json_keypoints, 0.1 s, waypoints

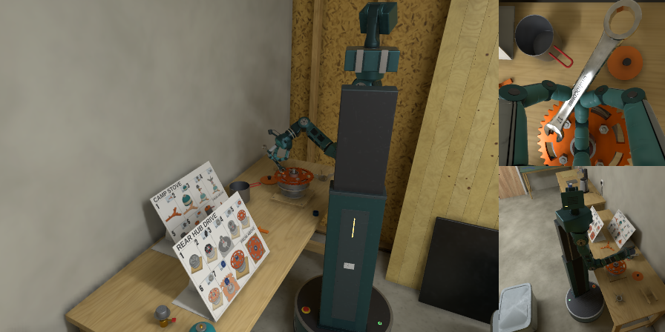R 170 424 208, 0 44 -90, 75 -59 -29, 9, tips 0 -23 138, 6 4 135, -7 4 136. Base. Camera -1579 81 996, 87 24 -42, 26 -97 -2
{"arm": {"points": [169.4, 370.5, 315.2, 158.9, 432.4, 211.9, 180.6, 415.3, 203.5], "thumb": [0.0, -23.1, 138.3], "index": [6.1, 3.5, 135.4], "middle": [-7.0, 4.0, 135.8]}, "base": [0.0, 0.0, 0.000]}

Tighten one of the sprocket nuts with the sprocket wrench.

{"arm": {"points": [245.5, 387.8, 314.8, 236.2, 429.6, 202.2, 250.2, 416.0, 197.8], "thumb": [0.0, -16.7, 134.3], "index": [1.1, 1.1, 132.1], "middle": [-1.7, 1.5, 132.2]}, "base": [0.2, 0.0, 0.000]}
